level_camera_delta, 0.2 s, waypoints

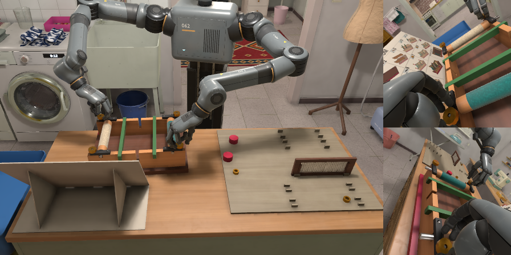R -361 709 1041, 4 100 -2, 92 -4 -40, 31, tips 16 23 123, 26 71 125, 6 70 124, -13 42 56. L -32 707 864, -3 100 -1, 95 3 32, 31, tips 16 -23 123, 26 -71 125, 6 -72 125, -13 -42 58. Base. Camera 839, 1 60 80, 100 -1 0

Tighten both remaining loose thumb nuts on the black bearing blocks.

R497500500501461500501t499500500i500500500r500499500 L499500499500458501502t500501500i500499500m500499500r500502507
